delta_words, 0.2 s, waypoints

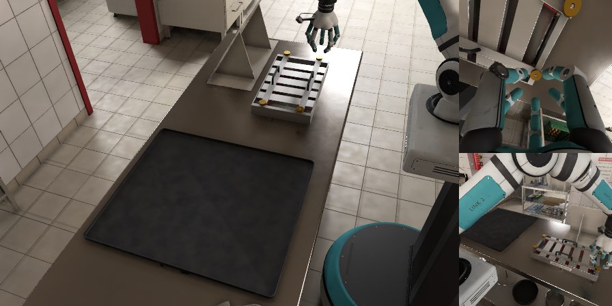R 335 823 1467, 0 100 0, 76 0 65, 52, tips 0 -35 146, 32 -10 146, 20 27 146, -20 27 146, -32 -11 147. Base. Camera 933, -3 69 72, 100 4 0

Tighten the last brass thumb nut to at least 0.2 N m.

R up 36 tipaway 0 open 13t500494500i507498500m504506500r496506500l493498500 B500499500
